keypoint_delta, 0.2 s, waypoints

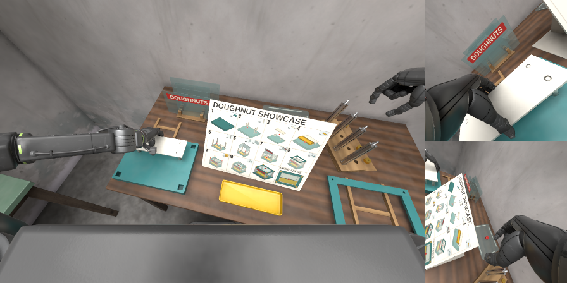R 407 278 271, 0 100 0, -42 0 91, 18, tips 12 18 105, 13 61 106, 5 36 62, -8 33 55, -18 33 50. L -232 570 339, -1 100 1, -21 1 -98, 76, tips 12 7 104, 17 -82 105, 4 -82 105, -10 -83 102, -23 -77 91. Base. Head 0 58. Camera 667, 0 85 52, 100 0 0

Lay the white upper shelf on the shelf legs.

R500500500t500500500i500499500m500500500r500500500l500500500 L501505500502499514496500485t499476503i500513501m500508500r501504501l500500500 B500500500
